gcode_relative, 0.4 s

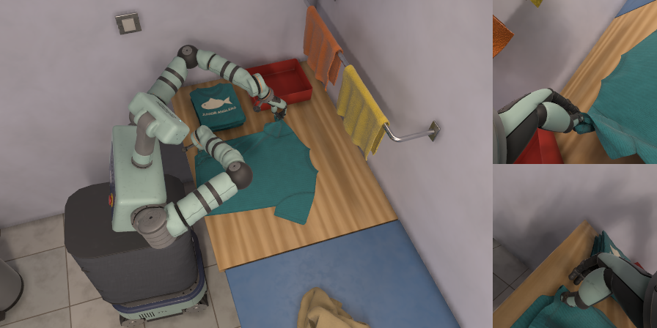R 311 229 817, 0 0 -100, 0 100 0, 24, tips 13 21 105, 18 57 105, 3 57 105. L 648 241 908, 0 0 -100, -99 14 0, 0, tips 18 -44 101, 18 -51 107, 4 -35 99. Base. Camera 263 -894 2265, 12 56 -82, 98 -22 0

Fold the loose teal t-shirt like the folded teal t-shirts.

T1 G91 G1 X-0.1 Y2.8 Z-2.0 A0.0 B0.0 C0.0 S20.6
T1 M100 (thumb) 0.0 3.4 -0.9
T1 M100 (index) 0.0 -2.2 0.0
